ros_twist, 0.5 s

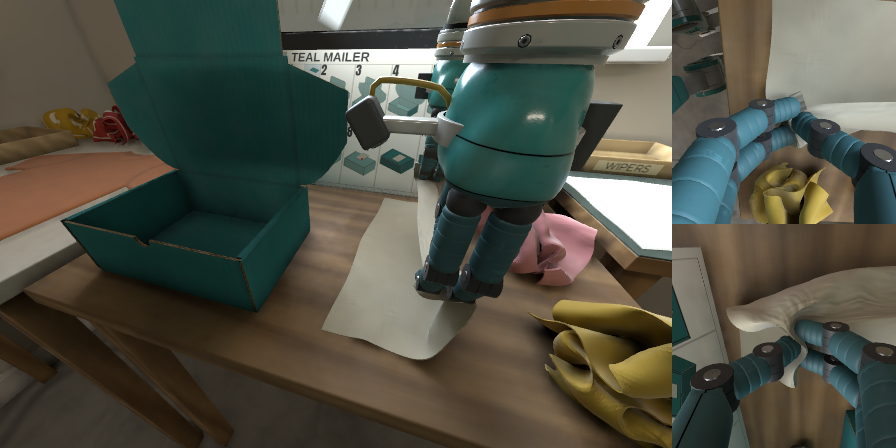R 562 -157 99, -1 0 -100, -96 28 1, 0, tips 0 4 142, 12 15 146, -12 17 145. L 325 -86 98, 0 2 -100, 96 -29 -1, 0, tips 0 14 144, 12 3 145, -12 2 145. Base. Head 0 35. Camera 193 0 245, 82 0 -57, 0 -100 0

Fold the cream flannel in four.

right_twist: {linear: {x: -0.018, y: -0.057, z: -0.054}, angular: {x: 0.00, y: 0.00, z: 0.00}}
right_gripper: {position: 0.000}
right_thumb: {thumb_x: 0.000, thumb_y: 0.000, thumb_z: 0.000}
right_index: {index_x: 0.000, index_y: 0.000, index_z: 0.000}
right_middle: {middle_x: 0.000, middle_y: 0.000, middle_z: 0.000}
left_twist: {linear: {x: -0.017, y: -0.058, z: -0.054}, angular: {x: 0.00, y: 0.00, z: 0.00}}
left_gripper: {position: 0.000}
left_thumb: {thumb_x: 0.000, thumb_y: 0.000, thumb_z: 0.000}
left_index: {index_x: 0.000, index_y: 0.000, index_z: 0.000}
left_middle: {middle_x: 0.000, middle_y: 0.000, middle_z: 0.000}
cmd_vel: {linear: {x: 0.000, y: 0.000}, angular: {z: 0.000}}
head: {pan: 0.00, tilt: 0.00}
